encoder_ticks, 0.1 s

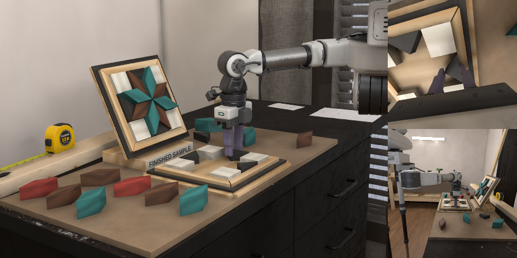R joints 71 95 -89 126 -86 87 -125, 629 -54 52, 1 0 -100, -1 -100 0, 36. Torso joints 687. Base. Camera -95 1076 460, 58 -77 -25, -80 -59 -4
2856,3133,1034,3479,1073,3039,627,36,687,0,0,2048

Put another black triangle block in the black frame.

2855,3133,1032,3479,1072,3039,627,51,687,0,0,2048
